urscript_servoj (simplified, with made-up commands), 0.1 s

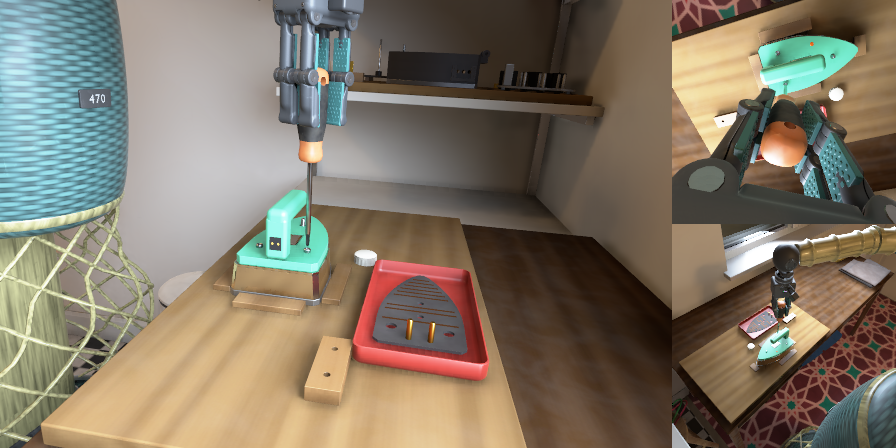R joints 114 44 79 120 -72 -87 -84, 606 -104 241, 0 0 -100, 37 93 0, 30. Torso joints 547. Camera 798 -593 280, -29 90 -31, 94 32 5
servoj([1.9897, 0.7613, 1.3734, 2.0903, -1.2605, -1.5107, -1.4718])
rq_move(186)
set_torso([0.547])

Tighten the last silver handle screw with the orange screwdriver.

servoj([1.9564, 0.7655, 1.4135, 2.0863, -1.2682, -1.5319, -1.8951])
rq_move(207)
set_torso([0.546])
